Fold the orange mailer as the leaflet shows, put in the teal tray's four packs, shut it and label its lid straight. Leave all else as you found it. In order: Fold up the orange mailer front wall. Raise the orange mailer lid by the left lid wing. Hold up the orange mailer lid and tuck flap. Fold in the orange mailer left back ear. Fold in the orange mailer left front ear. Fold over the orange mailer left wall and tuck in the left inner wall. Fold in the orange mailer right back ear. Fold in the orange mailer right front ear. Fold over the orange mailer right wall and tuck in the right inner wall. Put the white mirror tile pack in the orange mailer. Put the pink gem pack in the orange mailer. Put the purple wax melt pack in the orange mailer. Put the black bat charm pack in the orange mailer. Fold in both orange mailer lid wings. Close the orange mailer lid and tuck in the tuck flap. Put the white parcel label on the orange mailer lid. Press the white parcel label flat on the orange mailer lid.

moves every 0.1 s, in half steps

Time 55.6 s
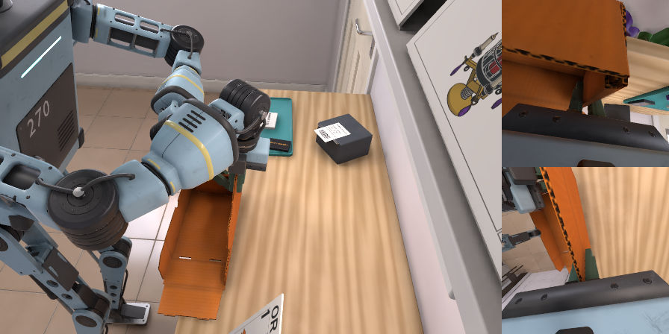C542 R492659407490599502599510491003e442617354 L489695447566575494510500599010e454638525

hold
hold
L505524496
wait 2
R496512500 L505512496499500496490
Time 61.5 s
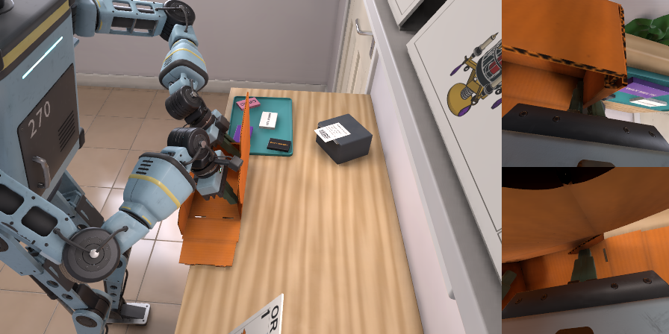C542 R490696433543590504491509401000e427659365 L493695479566575495508500600009e444631554

R482484492
R456466481500500500500e492496469
R443450475499500503500e494490462
R433444466499498509500
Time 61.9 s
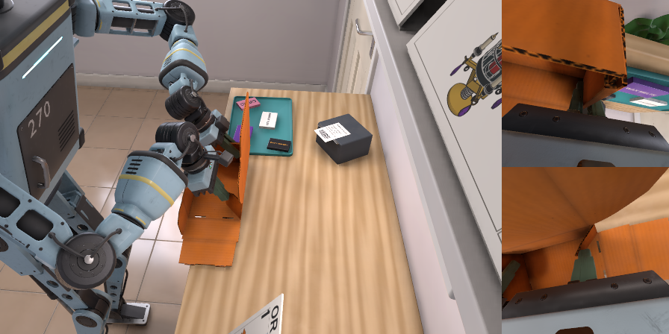C542 R483688430542590504491509401000e426658360 L493695479566575495508500600009e444631554

R418448459498498516500
R401466455494498522500e494480453
R387490454491498527500e502456439
R399516456492498529500e499452438
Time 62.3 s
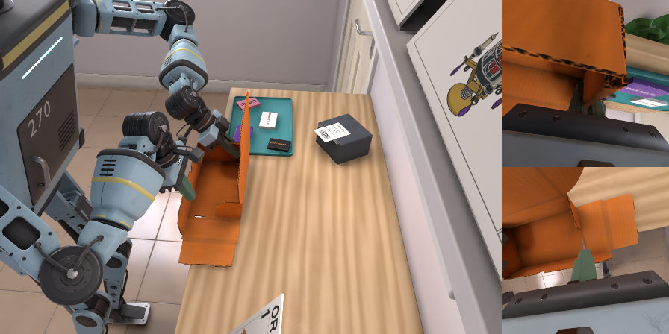C542 R465681422532595503492506401000e425653349 L493695479566575494508500600009e444631554

R421538462493498526500e493462449
R456556474494500517500e492474464
R495568487e493494483
R528556494501500504500
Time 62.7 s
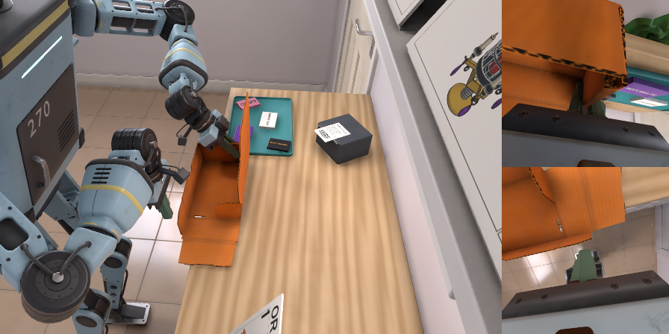C542 R452692415518598498492499400000e423648341 L493695479566575494508500600009e444631554

R547530494508500503500
R558508501510500505500
R560498511510500509500
R554496528508500510500
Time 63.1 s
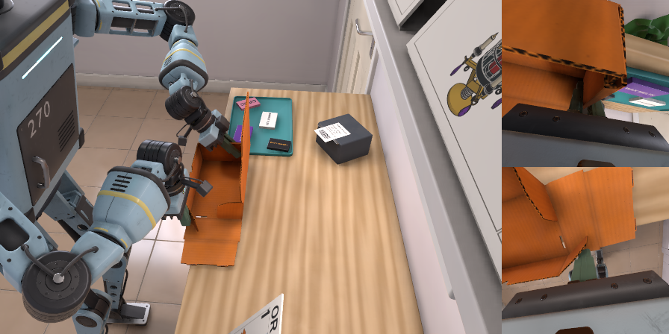C542 R463696415513599504492505400000e424648342 L493695479566575496507500600009e444631554

R545496543507498512500
R529498553501498514500
R514498559499500513500
R495500560496500512500
